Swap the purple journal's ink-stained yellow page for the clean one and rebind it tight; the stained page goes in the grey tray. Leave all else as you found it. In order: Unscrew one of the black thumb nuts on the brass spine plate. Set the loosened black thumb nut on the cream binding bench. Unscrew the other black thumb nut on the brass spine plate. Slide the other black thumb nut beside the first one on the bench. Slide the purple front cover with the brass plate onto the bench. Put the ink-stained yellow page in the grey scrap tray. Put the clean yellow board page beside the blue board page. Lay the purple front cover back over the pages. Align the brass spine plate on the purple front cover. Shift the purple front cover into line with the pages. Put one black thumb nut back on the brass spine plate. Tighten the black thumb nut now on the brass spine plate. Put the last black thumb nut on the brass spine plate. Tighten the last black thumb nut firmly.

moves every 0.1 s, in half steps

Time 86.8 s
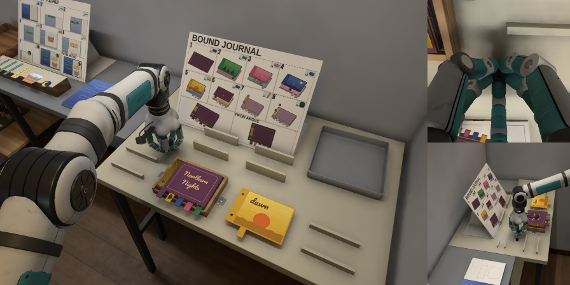C545 R455666411500600500487500599014t500486646i513496646m509513646r491512646l486496647e436581312

R500514498502520502500
R500516498500508500500t500505497i492502496m497493496r504494496l507503496
R499510496t500502498i496501498m499497498r502497498l503501498
Rt500499500i500501500m500501500r499500500l499500500
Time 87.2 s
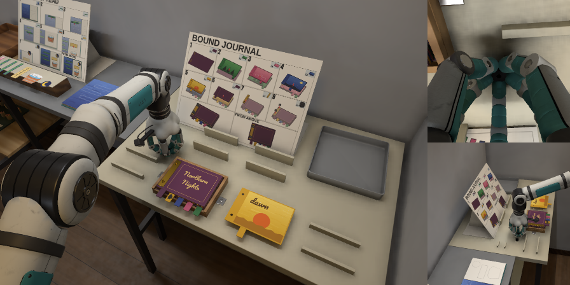C545 R455669411500600500493500600014t500485646i513495647m509513646r491513646l486496647e436583313

R499498496i501500500r499500500
Rm500501500r499501500l499500500
Rt500499500i501500500m501500500
Rt500498500i502499500m502501500r499502500l498499500
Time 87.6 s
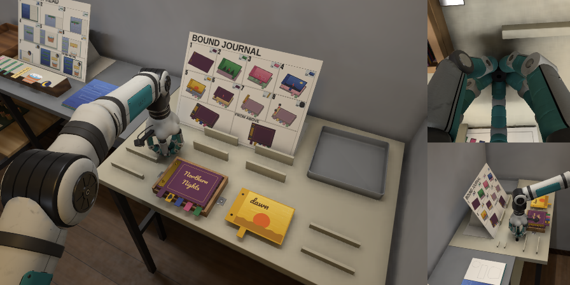C545 R455669411500600500493500600017t500484646i514495647m509514647r490514646l485496647e436583313

Rt500494500i507498500m504504500r497504500l493498500
Ri508497500m504505500l492497500
Ri506498500m503504500l495498500
Ri503499500
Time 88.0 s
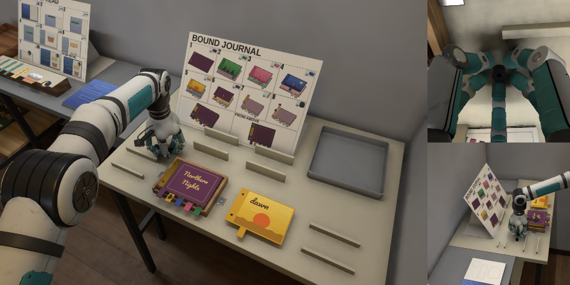C545 R455669411500600500493500600028t500479646i521493646m513518646r487518646l479493646e436583313

hold
Ri500500501l501500500
Rm500500501
hold
Ri499501500
R499490496502502502500i498501499m499498499r501499500l501500500
R501478494504506501500t500504499i493503497m496494497r504495498l506502498
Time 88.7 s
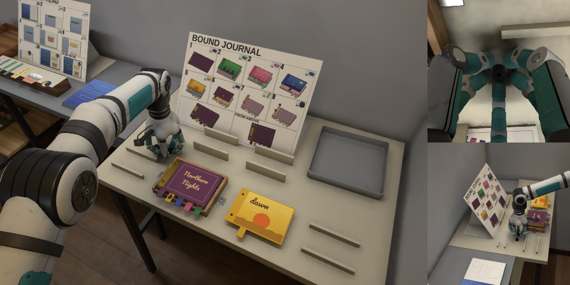C545 R455668411499600501494499600027t500479646i520494646m513518647r488517646l480493646e436582313

R500460490511516502500t500506497i491503495m494492495r505492496l509503496
R498450480515526503500t500499501i502499501m500501501r499501501l499500501
R497442466519538504500t500497502i505498502m502503502
R495442454522548508500
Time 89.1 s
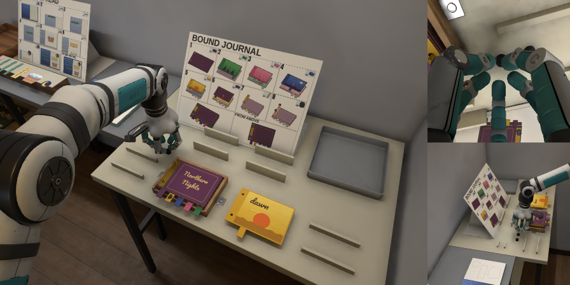C545 R454658406498599513517487598024t500479647i519494646m511516646r488516646l481494646e436565305

R495446444524552509500
R494454436527556513500
R492460428527560515500
R491466422530564517500
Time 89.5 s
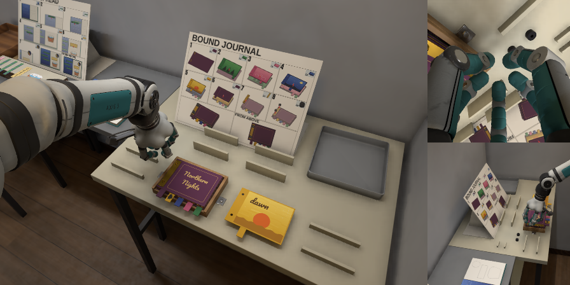C545 R453648393499594534558473576026t500479647i520493646m512517646r488517647l480494647e433543286

R490476416532568518500
R491484414533570522500
R491492414536570526500
R489498414538570527500
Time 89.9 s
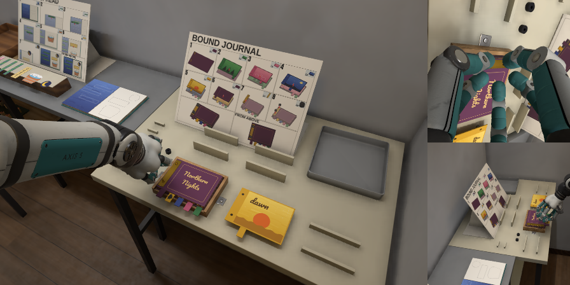C545 R451645376508582556592472528026t500479647i520493646m512517646r487517647l480494647e428530266

R490510416543574530500
R490522418547576533500
R494534428550572535500
R495540444550566535500
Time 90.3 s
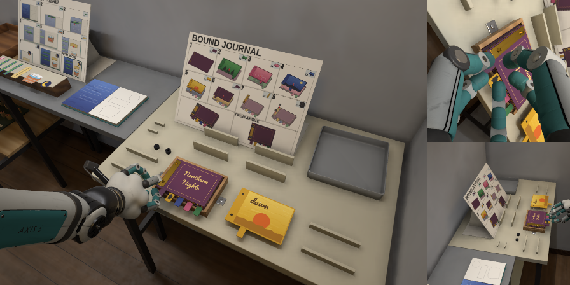C545 R450650360525563573595498469026t500479647i520493646m512517646r487517647l480494647e425526256

R499544464545556530500
R500544478537544523500
R500536490530532517500
R501526496523522512500
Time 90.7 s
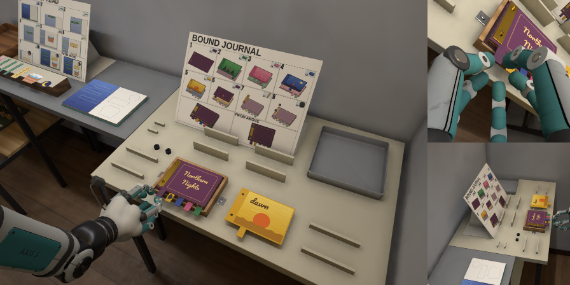C545 R450658357539549578580524445026t500479647i520493646m512517646r487517647l480494647e423532270

R502514498514512507500
hold
hold
R503502505
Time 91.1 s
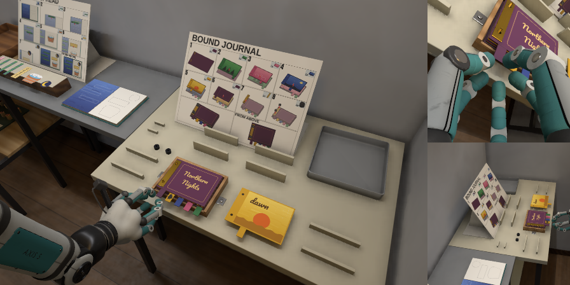C545 R450660357541547578577528443026t500479647i520493646m512517646r487517647l480494647e423534274

R507508513
R511514524500498498500
R514516530
R514510528
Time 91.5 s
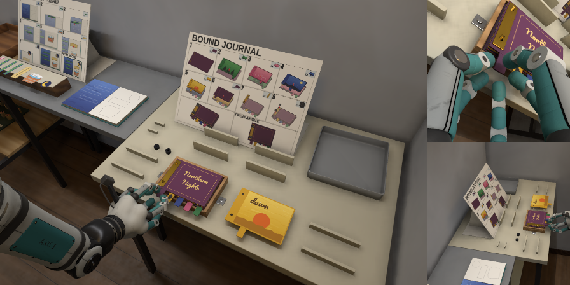C545 R452663362540547579578527444026t500479647i520493646m512517646r487517647l480494647e424537279

R512504520
R509500515
R506498511t500503500i499500501m500499501r501498500l502500500
R503498506t500506500i496501501m498496501r503495500l505501500
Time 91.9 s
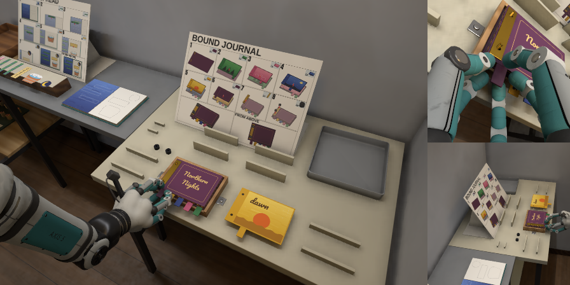C545 R454663366540547579578527444024t500480647i520493647m512517647r488516647l481494647e425538281

Rt500506500i495502500m497496500
Rt500506499i494502499m496495499r504495499l505502499
Rt500506499i494502499m496495499r504495499l506502499
Rt500505500i495502500m498497500r504496500l505502500
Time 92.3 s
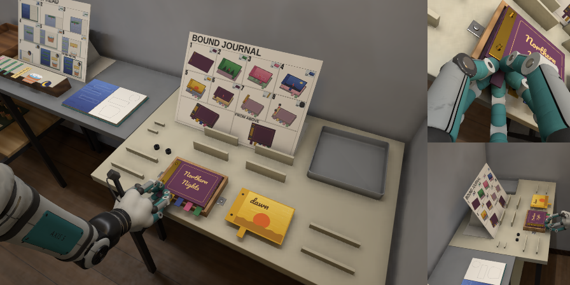C545 R454663366540547579578527444012t500487647i513495647m509512647r491511647l486495647e425539281

Rt500499500i495502500m500500499r501500500l502501500
Rt500499499i495502500m500500499l499500499
Ri494502499r500500499
Ri493502502
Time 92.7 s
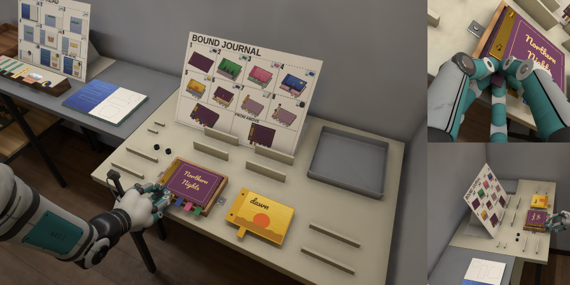C545 R454663366540547579578527444013t500486646i509497648m510513647r491511647l486496646e425539281

Rt500505498i488504498m495494496r505493496l507502497
Rt500514492i480506484m487483487r513482487l520506488
Rt500521486i471509470m482475478r519475477l529509478
Rt500520486i471509470r519476476l529509477
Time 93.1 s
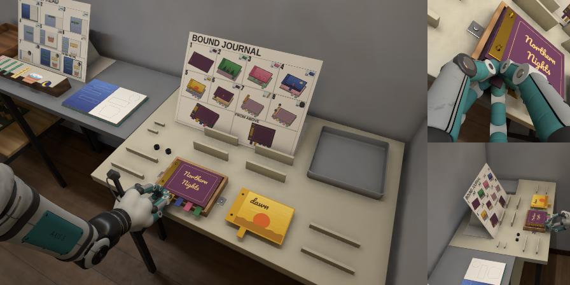C545 R454663366540546579578527444007t500489645i505499646m507509645r493509646l488497645e425539281

Ri473508475m483478480r518477477l528508478
Rl527508479
Rt500518488i474508477m484479481r518478478
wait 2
R501498496504500497500
R501496496509500494500
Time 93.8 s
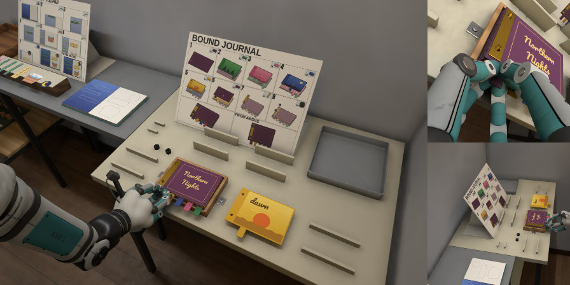C545 R455663366541544580579527444006t500490645i505499646m508509645r493509646l489497645e425539282

R499496496513500493500t500519486i472509474m482478479r519476476l528508477
R499496496517500493500t500522484i469509470m480475475r521474472l531508473
R499496496518500490500t500519487i473508475m482478479r518476477l528507478
R499494494518500490500t500522484i470509470m480475475r520474472l531508474
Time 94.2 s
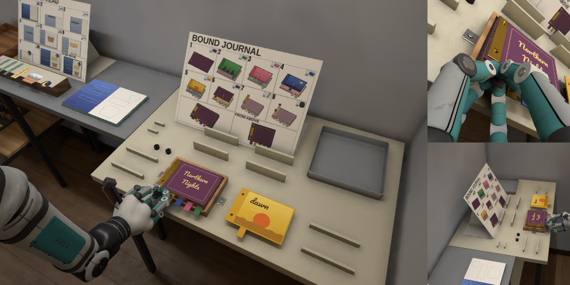C545 R454662366544531584580529448006t500490644i505499645m507509645r493508645l490497644e425543287

R499490494518500490500t500524482i467510466m479473471r522472469l533509471
R499486496518500490500t500526480i466511464m478471469r522471467l534510469
R499476496515500493500
R499464496509500496500m478472469
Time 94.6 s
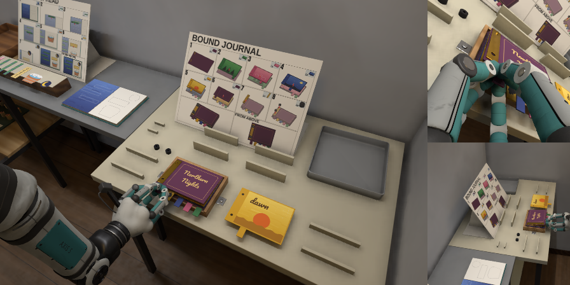C545 R454658366545519587582530451005t500490644i505499645m508509645r494508644l491497644e425547291

R501464494506500497500r521471468l533509470
R499472496
R500484498t500524482i468510467m479474472r520473472l530508474
Rt500519486i473508474m482479479r517478479l525507481
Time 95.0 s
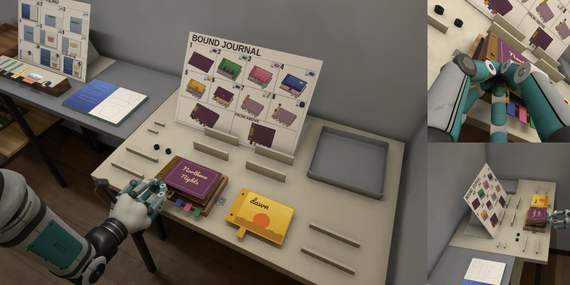C545 R454654366545518587582530452005t500490644i505499645m508509645r494508644l491497644e424544288

Rt500518488i474508477m483480482r515480482l523506484
Rm483480481l523506483
R500496498i474508477
R492496502
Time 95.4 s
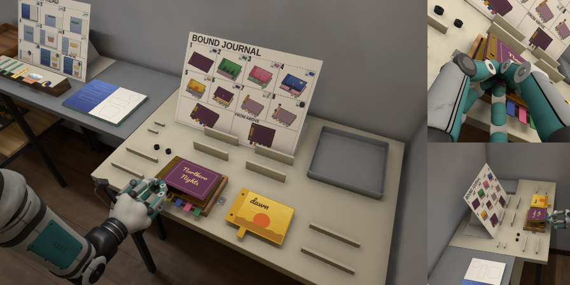C545 R454654366545518587582530452006t500489645i505499646m508509645r494508645l491497644e424544288

R485496505
R479496508t501519487
R476496511
R468496514t501522484i471509473m481477477r518477478l526508480
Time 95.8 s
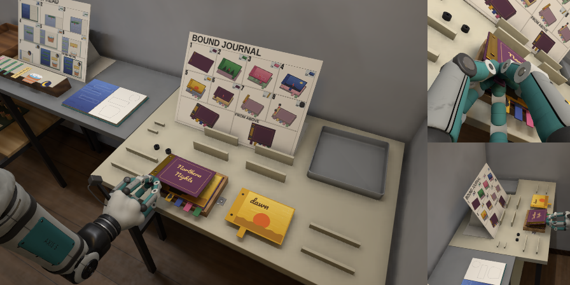C545 R449653368545517588582530452006t500489645i505499645m508509645r494508645l491497644e422544288

R457496519t501525481i468510468m479474473r519474474l529509476
R446496525500500498500t501527479i465511464m477472469r521472470l532509472
R437494531t501527479i465511463
R431496532t501526479l531509472
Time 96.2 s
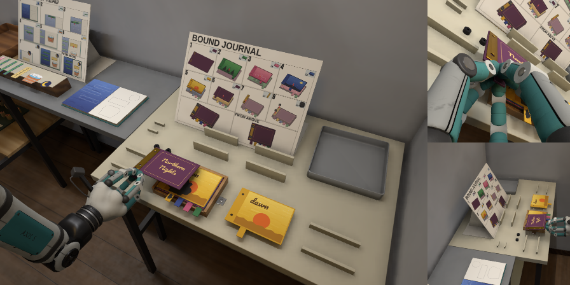C545 R437653375545517587582529451005t500490645i505499645m508508645r494508644l491497644e414545289

R425498535t501526479m478471468
R424500537500500498500
R424500537
R427508535500500498500
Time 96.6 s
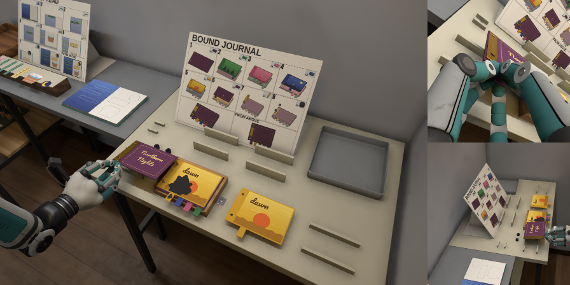C545 R421653383546517587583528451005t500490644i505499645m508508644r494508644l492497644e404548291

R431514532
R444526525t501526479i466511464l531509473
R459534518t501526479
R476536511494500503500t501526479
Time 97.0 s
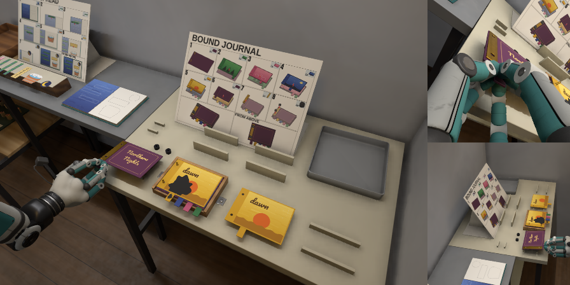C545 R410660388546518587582527451005t500490644i505499645m508508644r494508644l492497644e396555295

R491532504489500506500t501526479
R500518500483498509500t501526479l531508473
R502508500476500513500t501526479
R502502500473500516500t502526479
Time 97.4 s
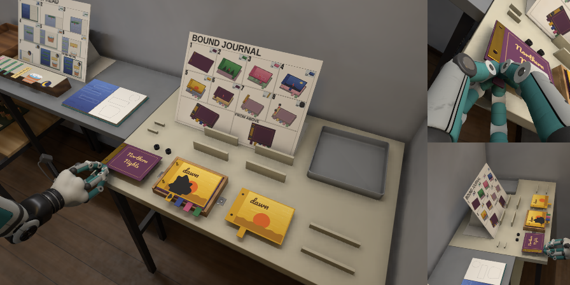C545 R409664389545533583580526447005t500490644i505499645m509507644r494508645l491498644e397554294

R502502500472500516500t502526479
R502502500472498516500t502526479l533508471
R500502502472498516500t502526480m476473468r522471468
R502500502476500513500t500525481
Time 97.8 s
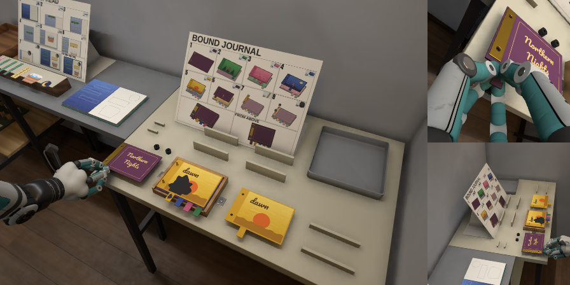C545 R409665389540552575578524442006t500490644i505499645m510507644r492508646l489498645e401548289

R502500500480500512500r523471467l535507469
R502500500484498509500
R502502500489500506500t500519486i473509475m480479478r520476476l529506477
R502502500493500505500t500507496i489503493m493492494r508491493l511502493
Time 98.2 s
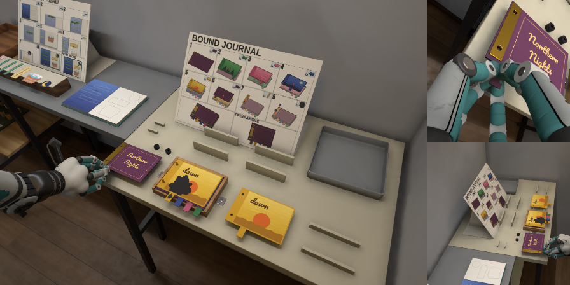C545 R409665389538559571577522440007t500490644i505498645m510507644r492509647l488498646e403545287

Rt500499500i500501500m500500501r501500500l501500500
Ri501500500m500501500r500500499l500500499
R502500498t500500499r500500499
Ri500500499m500499499l500500499
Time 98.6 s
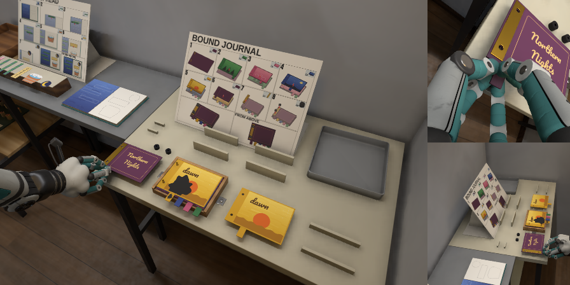C545 R409666389537561570577522440013t500487645i507498645m512510646r490511647l486497647e403545287

Rt500499499i502499499m501500499r499501499l498499499
Rr498502499l498499499
Ri502499500m499499499l498499499
Rt500501500
hold
Rr501500500
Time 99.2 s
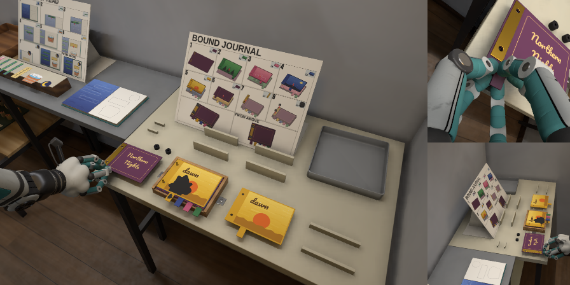C545 R409666389537561570577522440016t500486644i509497645m512511645r489513646l484496645e403545287

hold
hold
R496498491t500497500i505498501m501502500r498503500l497499501
R492496481t500495501i510497501m500504500r498503500l497498501
R488494472t500495502i510497501m500505501r499503500l497498501
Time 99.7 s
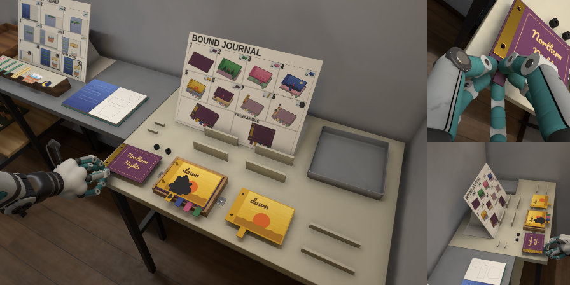C545 R408665387537561570577522440021t500483645i514495645m512513645r487516646l481495646e403544286

R493492465502500500500t500496502
R513488455506500499500i504499501m500503501
R540486445507500496500t500498500i502499501r500501500
R570484441507502496500t500499500
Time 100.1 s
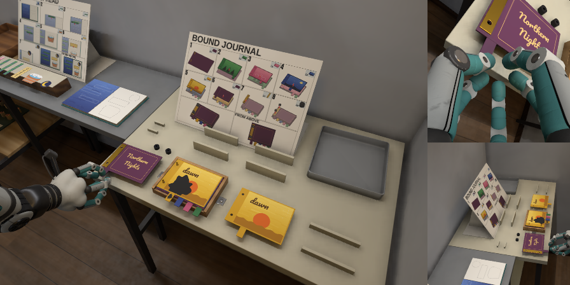C545 R413663377538558572577524441025t500479646i519494646m512516646r488517646l480494646e404540281

R592484439506502499500
R606486440506500499500
R611488441506500499500
R609490444506502499500l500499500
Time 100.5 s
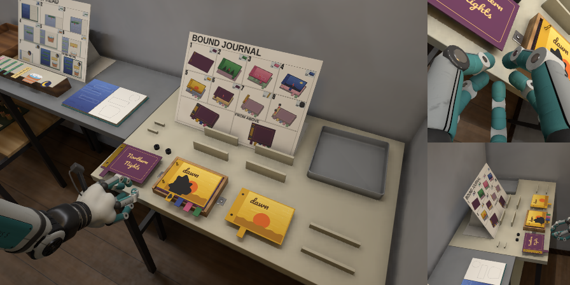C545 R436660364538554575577526442026t500479646i520494647m512517646r487517646l480494646e415534275

R604494447505502497500
R589496454504500497500
R572498463504500499500
R550498474
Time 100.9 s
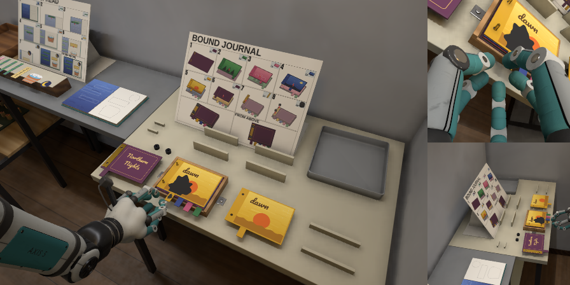C545 R454660355538552576577527443026t500479646i520494647m512517646r487517646l480493646e424532271

R531500484
R515500491
hold
R500498498
hold
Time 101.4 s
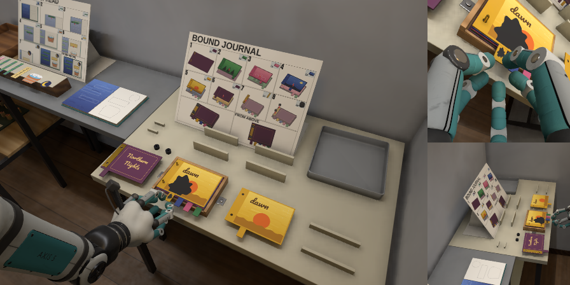C545 R456660354539552576577527443026t500479646i520494647m512517646r487517646l480493646e427532271

hold
hold
R503502504502500498500
R504508511504500497500
R508514521505502497500
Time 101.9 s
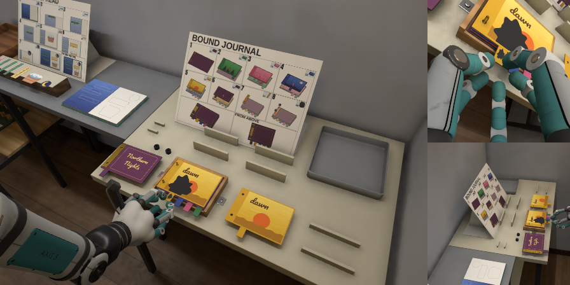C545 R457661355539550577578527443026t500479646i520494647m512517646r487517646l480493646e427534273

R511516526506502497500
R513512524506502497500
R512504520
R509500515
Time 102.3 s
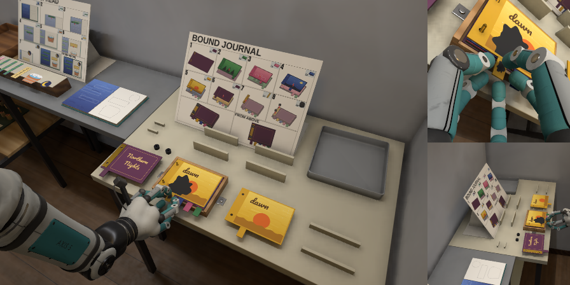C545 R460664361541547578577527443026t500479646i520494647m512517646r487517646l480493646e428538280

R506498511t500501500i498501500m499499500r501499500l501501500
R503498506t500505500i495502500m497496500r503496500l504502500
hold
Rt500505500i495502500m497496500r503496500l505501500
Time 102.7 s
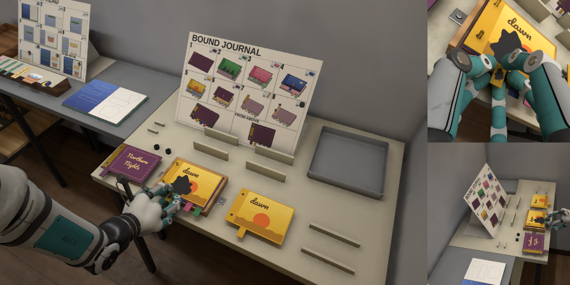C545 R460664363541547578577527443019t500483647i516495647m510514647r489515647l483495647e429538280

Rt500505500i495502500m497496500r503496500l505501500
Rt500505500i495502500m497496500r503496500l505501500
Rt500505500i494502500m497496500r503496500l505502500
Rt500500499i494502499m500500499r501499499l501501499
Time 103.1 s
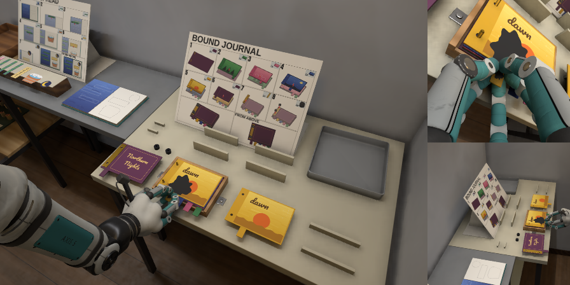C545 R460664363541547578577527443011t500488647i511497647m508511648r491512648l487495648e429538280

Rt500500499i493502501
Rt500507497i487504497m494492495r506492495l510503495
Rt500519490i476507482m484478484r515479484l525508484
Rt500528481i465511464m477468469r522469470l536512470
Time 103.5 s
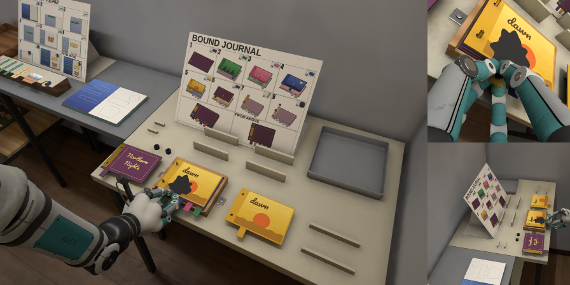C545 R460664363541547578577527443008t500489647i507498649m508510647r493510646l488497647e429538280

Rt500530476i463511457m475466463r524467464l539512463
Ri465511461l538511464
Ri466510463r524469465
Rt500528478l538510465
hold
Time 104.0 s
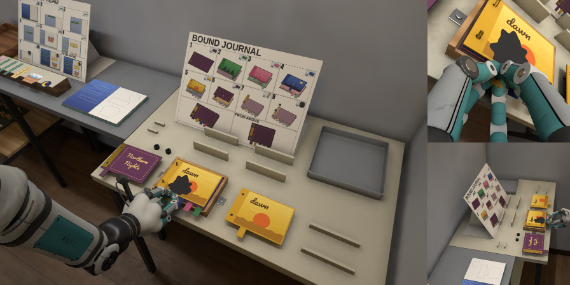C545 R460664363542546578577527443006t500491646i504500645m507509646r493509646l490498646e429538280

R500500498500500500500
R502498498506500497500
R501498496509500496500
R499496496513498493500
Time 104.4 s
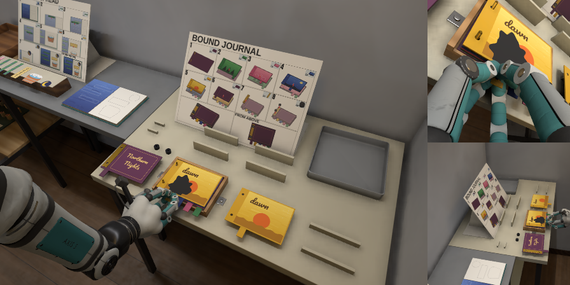C545 R461663363543541580578528444005t500491646i504500645m508509646r494509646l490498646e429540282

R499496496517498491500
R499494496518500490500m475468464l537509465
R499494496520500490500
R499488496520500490500
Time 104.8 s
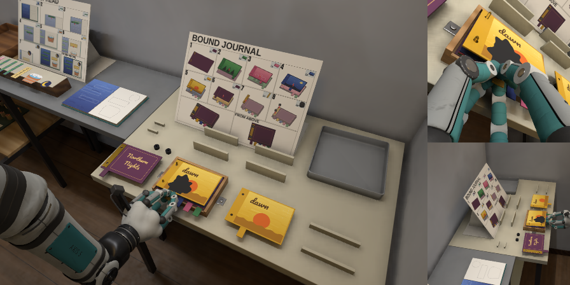C545 R460662363545526585581529449005t500490646i504499645m508509646r494508646l491498645e429545289

R499482496518500490500t500529477m475468463r523470466l536508466
R499468496513500493500
R500458498507500496500
R500460498r522470467l535508468
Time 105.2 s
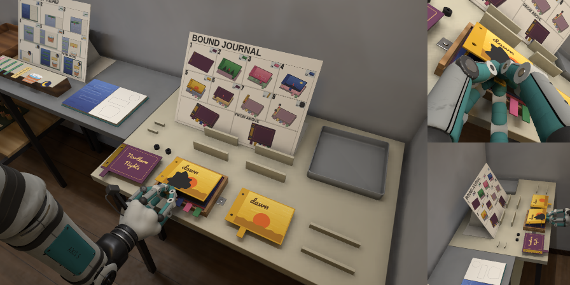C545 R460655363546517587582530451005t500490646i505499645m508509646r495508645l492498645e429545289

R499470496
R502482498
hold
hold
hold
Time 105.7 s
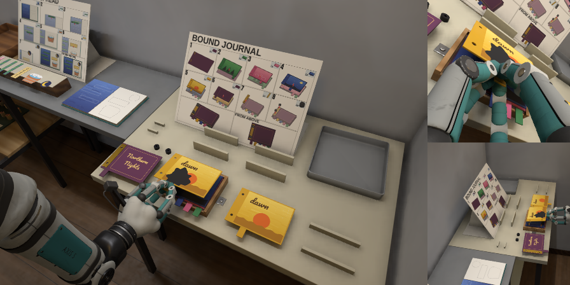C545 R461652363546517587582530451005t500490646i505499645m508508646r495508645l492498645e428542285

R511494492495504497500t501529476l534507470
R526492485491510494500
R539490478484514493500
R550488476480518492500
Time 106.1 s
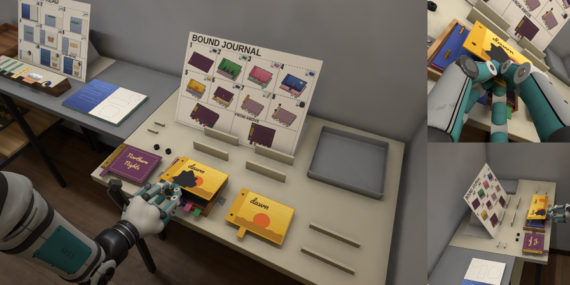C545 R466651360552522583579524444005t500490646i505499645m508508646r495508645l492498645e429539282

R572482472474524491500
R593480467468528494500
R606478469467530500500t501530475r521470468
R613478476468530504500
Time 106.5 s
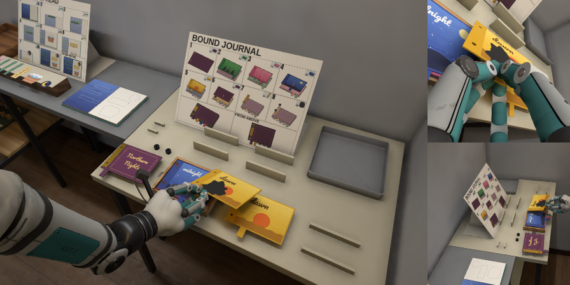C545 R485648354567535565568507427004t500490646i505499645m508508646r495508645l492498645e432533272

R615478483471526510500
R616478487476522515500
R619478495483518520500t501530475l534506471
R620478501488512521500
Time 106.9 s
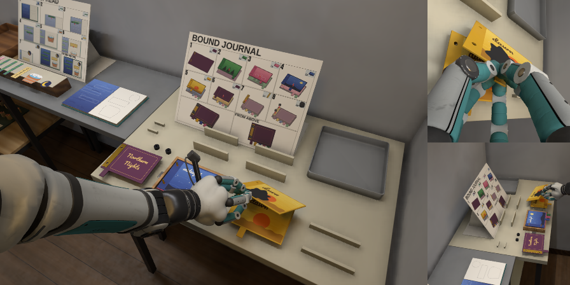C545 R511645351572553546554499416004t500490646i505499645m508508646r495508645l492497645e438532266

R620480507492506522500
R613482514496500521500t501530474
R593484516501496516500t501530474
R570488515504492511500t501530474
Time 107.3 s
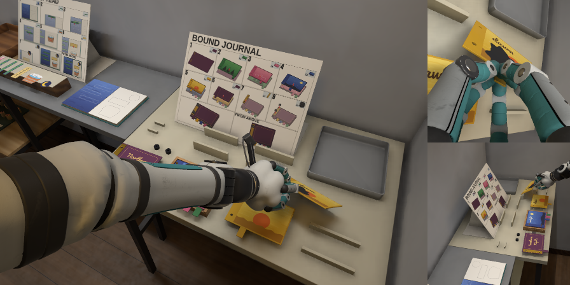C545 R534642354563564543553504415004t500490645i505499645m508508646r495508645l492497645e447535266

R558490513506492509500t501530475
R560492517505490507500t501531475r521470469
R578490532511484506500t501531475l534506472
R590492541518480507500t502531474
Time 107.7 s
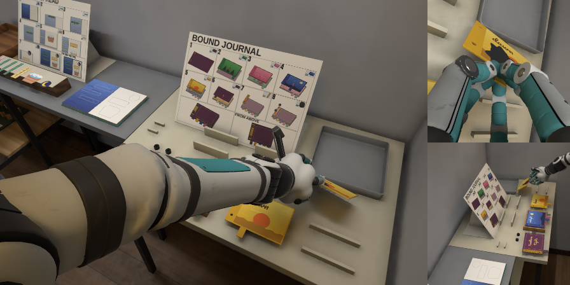C545 R549640360555566551560512421004t500490645i505499645m508508646r495508645l492497645e456540268

R579494539519478502500t502531474
R563492539518480497500t502531474
R554490538519482494500t502531474l534505472
R549496539519480494500t502531474
